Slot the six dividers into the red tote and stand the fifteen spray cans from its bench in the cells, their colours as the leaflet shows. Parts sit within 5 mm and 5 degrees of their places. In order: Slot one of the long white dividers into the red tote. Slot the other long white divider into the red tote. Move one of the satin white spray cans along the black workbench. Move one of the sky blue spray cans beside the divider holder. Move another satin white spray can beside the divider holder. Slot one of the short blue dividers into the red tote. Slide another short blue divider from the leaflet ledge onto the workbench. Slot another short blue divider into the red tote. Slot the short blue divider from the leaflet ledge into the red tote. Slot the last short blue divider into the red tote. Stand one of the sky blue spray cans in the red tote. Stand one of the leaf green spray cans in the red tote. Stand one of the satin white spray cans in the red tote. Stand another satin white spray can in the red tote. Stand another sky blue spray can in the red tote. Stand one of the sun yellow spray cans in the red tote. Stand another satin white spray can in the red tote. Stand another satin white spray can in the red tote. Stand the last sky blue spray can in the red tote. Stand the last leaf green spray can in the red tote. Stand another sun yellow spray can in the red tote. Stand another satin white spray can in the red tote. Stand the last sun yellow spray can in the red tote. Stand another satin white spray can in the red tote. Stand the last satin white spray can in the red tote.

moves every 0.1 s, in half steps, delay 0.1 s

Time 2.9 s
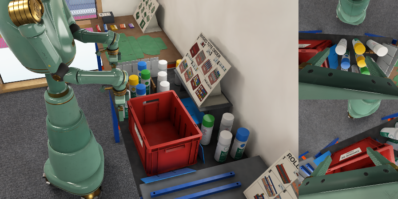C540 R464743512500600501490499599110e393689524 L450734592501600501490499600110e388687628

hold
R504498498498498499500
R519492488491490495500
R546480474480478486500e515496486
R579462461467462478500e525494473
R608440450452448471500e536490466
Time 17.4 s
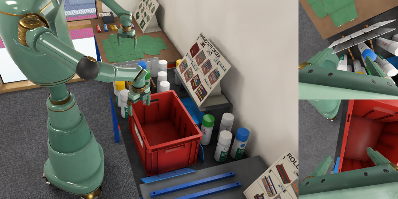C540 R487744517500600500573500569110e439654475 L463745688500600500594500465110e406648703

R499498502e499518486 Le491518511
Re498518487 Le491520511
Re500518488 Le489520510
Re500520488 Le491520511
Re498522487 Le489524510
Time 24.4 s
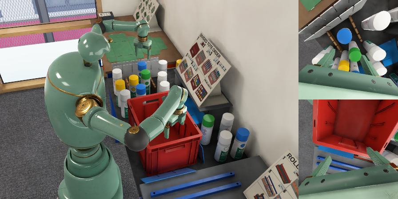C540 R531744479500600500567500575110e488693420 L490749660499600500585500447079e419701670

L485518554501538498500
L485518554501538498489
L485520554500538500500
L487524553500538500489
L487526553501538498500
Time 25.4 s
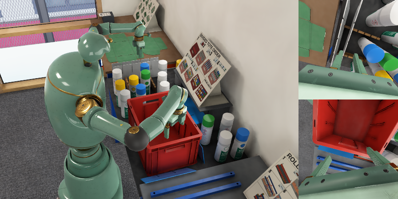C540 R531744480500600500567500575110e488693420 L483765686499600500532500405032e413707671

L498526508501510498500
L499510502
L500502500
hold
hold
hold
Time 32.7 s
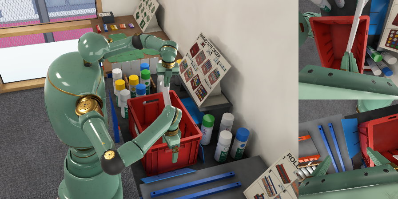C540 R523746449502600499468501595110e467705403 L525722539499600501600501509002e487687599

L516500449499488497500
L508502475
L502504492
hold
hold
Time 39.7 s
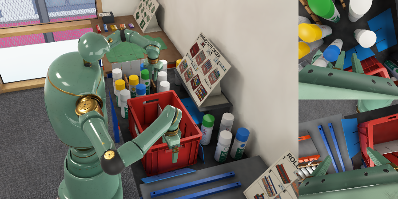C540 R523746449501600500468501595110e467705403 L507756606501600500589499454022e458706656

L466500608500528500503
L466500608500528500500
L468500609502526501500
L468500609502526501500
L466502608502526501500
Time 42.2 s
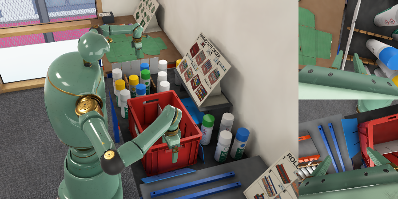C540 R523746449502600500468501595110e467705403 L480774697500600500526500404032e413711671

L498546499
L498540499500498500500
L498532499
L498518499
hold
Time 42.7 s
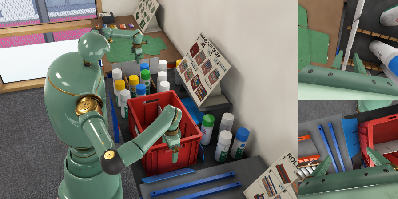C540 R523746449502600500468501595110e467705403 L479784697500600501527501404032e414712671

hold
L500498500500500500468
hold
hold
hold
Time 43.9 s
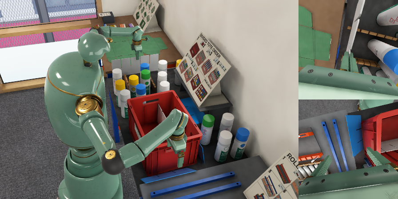C540 R532746439501600500469500595110e469705404 L479772697500600501525501403002e412710671

R538498455 L500396496500514500500
R519498476 L502392489500516500500
R505498491 L503394479500518500500
R501500498e501500498 L506400462501520503500e514474499
Re501500498 L510408448501522503500e519472500
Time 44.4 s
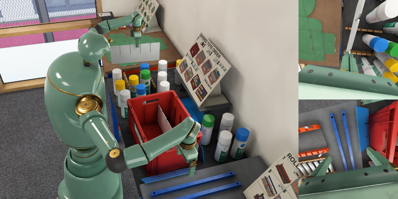C540 R539746431501600500468501595110e471705405 L480744694501600501511501401002e413706671

L513420431500524500500e516476496
L515434416500524500500e516478496
L516448407499524502500
L517462401499524502500
L518474395497522501500
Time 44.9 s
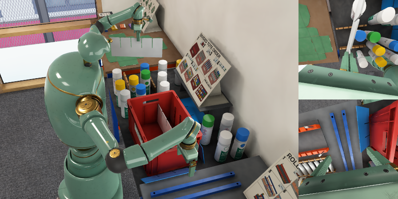C540 R539746431502600500468501595110e471706405 L484726673501600501489501401002e418700670

L518482392497520501500
L518490392499520502500
L518496392500520500500
L518498392498520499500
L518500392497520501500
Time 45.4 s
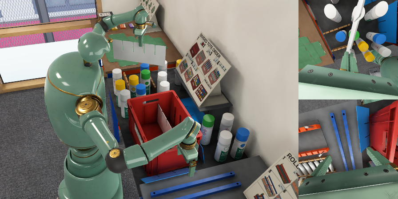C540 R539746431502600500468501595110e471706405 L488723647501600502472502404002e426697669

L518500392497520501500
L518500392498518499500
L519500390498518499500
L519500390499520502500
L518500392499520502500
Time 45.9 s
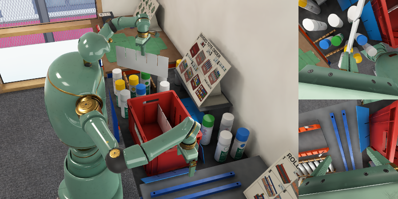C540 R539746431502600499468501595110e471706405 L493723618501600501456502410002e443695663

L518500392498518499500
L517500389498520499500
L517500389498520499500
L519500390498518499500
L518500392497518501500
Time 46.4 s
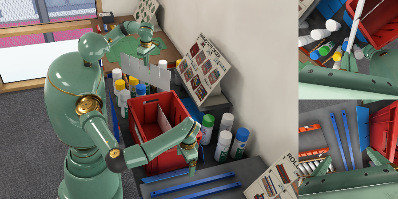C540 R539746431502600499468501595110e471706405 L498722586501600501439502421002e469692644

L518500392497520501500
L518500392498520499500
L519500390500520500500e552498408
L519500390500518500500
L516500391498518499500
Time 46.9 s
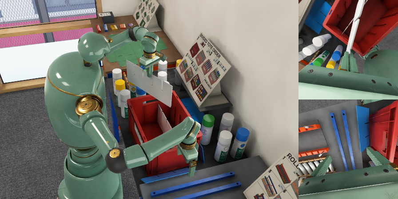C540 R539746431502600499468501595110e471706405 L503722558500600501426501433002e483689620

L516500391499520497500
L518500392499520497500
L518502392498518499500
L517500394498518499500
L515500400498518499500e498502401
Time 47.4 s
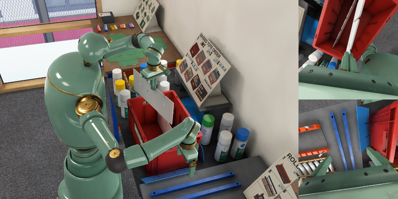C540 R539746431502600500468501595110e471706405 L508722529501600501416501446002e487685592

L513500424497514498500e497502422
L508502451498510499500e495500450
L504502477
R499498502 L501502491
L499502497
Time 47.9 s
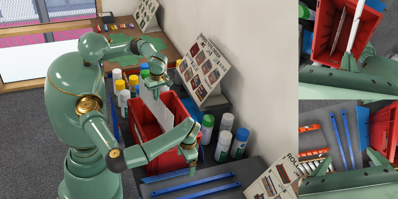C540 R539746431502600500468501595110e471705405 L510722514501600501411501454002e486686580

hold
hold
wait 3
L496498502
hold
hold
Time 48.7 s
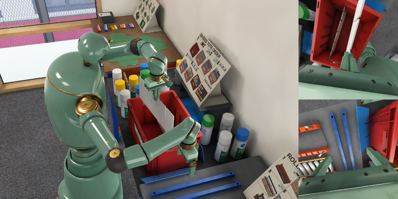C540 R539746431502600500468501595110e471705405 L510723514501600500411501454002e486686580

hold
L501512503
L500522504
L500526504498502499500
L499526502498504499500
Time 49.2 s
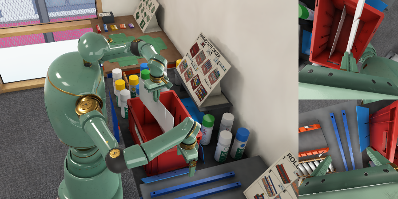C540 R539746431502600500468501595110e471705405 L510727515502600500411501455002e487689581

L497526501499508502500
L497526498500514500500
L497526498500516500500
L496526500500516500500
L496526500500512500500
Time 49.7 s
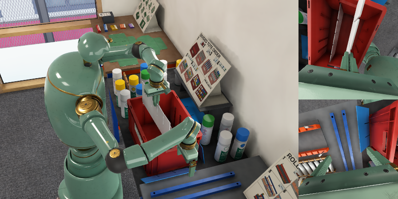C540 R539746431502600500468501595110e471705405 L510734515501600500406501466002e488693583

L497526501500506500500
L500528500
L500530500
L497530501
L497530501
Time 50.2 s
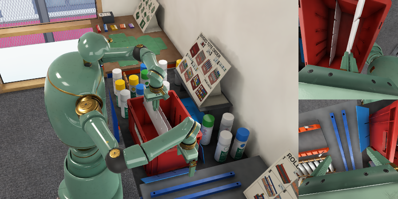C540 R539746431502600500468501595110e471705405 L510743515501600500405501468002e489698583

L499534502
L500540500500502500500e503534502
L500556500
L497572501
L497582501
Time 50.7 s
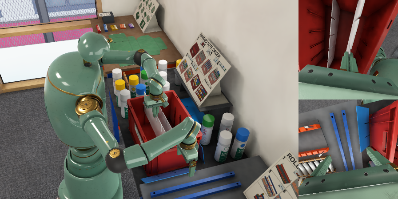C540 R539746431502600500468501595110e471705405 L510755515501600500405501469002e490706584

L497584501
L498582499
L500578500
L499560502
L497542501e496534500
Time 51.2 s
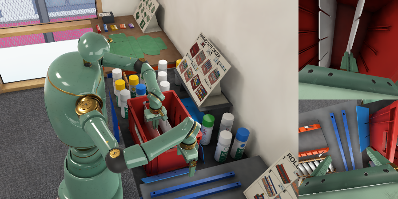C540 R539746431502600500468501595110e471705405 L510777515501600500405501469002e490719584

L497528501
L498518499
L500508500
hold
hold
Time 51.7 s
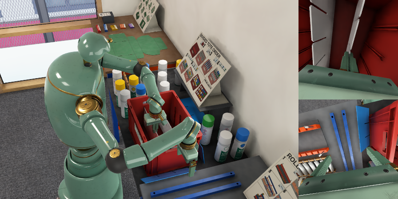C540 R539746431502600500468501595110e471705405 L510783515501600500405501469002e489725583

hold
L498500499498500499514
hold
hold
hold
L499484502
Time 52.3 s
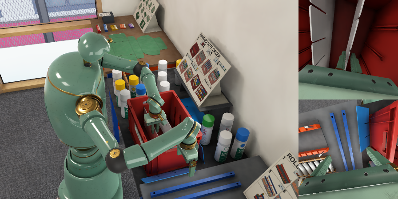C540 R539746431502600500468501595110e471705405 L509783515501600500405501469016e489725584

L499458502
L501434510502504501503
L504416525508514502500
L507418551512520503509
L511434579513524501500
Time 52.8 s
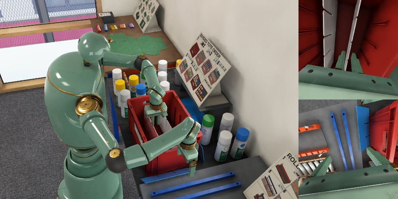C540 R539746431502600500468501595110e471705405 L511766520501600504403502477028e491711587

L514452599516526500508e499450564
L516466607516526500500
L518478611516526500509
L520482612514524499500
L519486613514524499510
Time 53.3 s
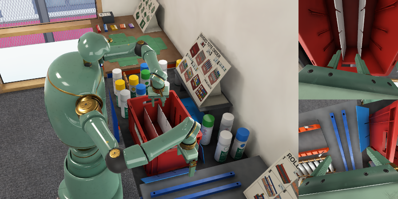C540 R539746431502600500468501595110e471705405 L515757548504598517400504501045e489699607

L519490613513524501500
L518492611513522501509
L518494611514522499500e470478566
L519496613514522499509e468486565
L520498612514522499500
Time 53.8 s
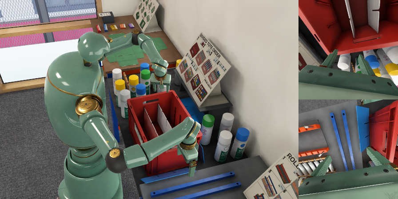C540 R539746431502600500468501595110e471705405 L520755575509596526402503521073e483694622

L520500612514522499509
L519498609513522498500
L515498597513518498504
L512498574510514499500
L509498545505508499500
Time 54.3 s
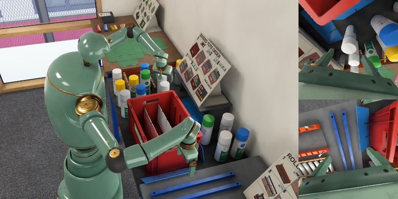C540 R539746431502600500468501595110e471705405 L526755605516592535409501541086e472690640

L503498518503502499500
hold
hold
hold
hold
L500522500
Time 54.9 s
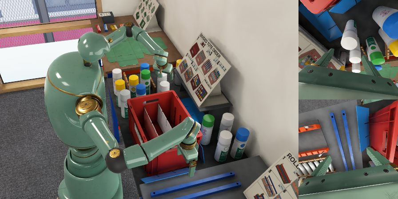C540 R539746431502600500468501595110e471705405 L526754607517592536409501542086e471690641

L500546500
L501562498503500499500
L501568498
L499556497
L500538500500502500460
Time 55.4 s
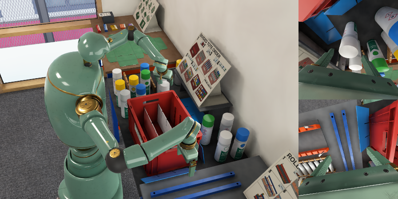C540 R539746431502600500468501595110e471705405 L527769607517591537409500541086e474698640

L499518502500502500460
L499508502500500500460
L500502500500500500490
L500502500500500500490
L500502500500500500490
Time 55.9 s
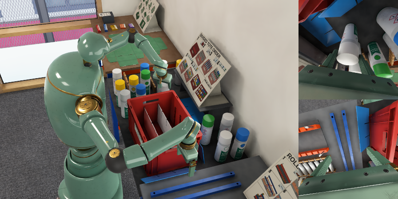C540 R539746431502600500468501595110e471705405 L527772607517591537409500542063e475699639

hold
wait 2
L499474502498500499500
L499442502
L500408500499498497500e485454505
L499388497e483444501
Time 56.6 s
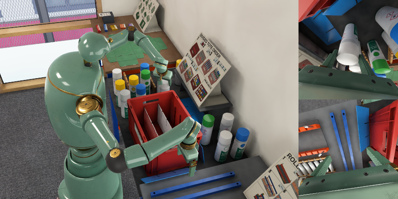C540 R539746431501600500468501595110e471705405 L527761607517591537409500542063e473694640

L500382500501500498500
L499382502
L496384507
L494384510
L492386518
